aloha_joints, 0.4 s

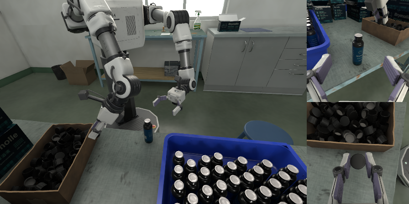R joints 107 2 70 -39 -65 -35, 586 -385 126, -32 -55 -77, -86 50 0, 29. L joints 92 -16 71 116 -72 19, 627 -101 114, 24 -96 -14, -97 -24 0, 96. Torso joints 682. Camera 1009 -414 489, -68 47 -56, 59 81 -4
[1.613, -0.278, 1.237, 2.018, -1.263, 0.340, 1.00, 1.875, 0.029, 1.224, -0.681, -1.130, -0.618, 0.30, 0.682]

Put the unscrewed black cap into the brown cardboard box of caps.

[1.614, -0.279, 1.239, 2.019, -1.263, 0.339, 1.00, 1.891, 0.040, 1.287, -0.781, -1.093, -0.585, 0.00, 0.682]
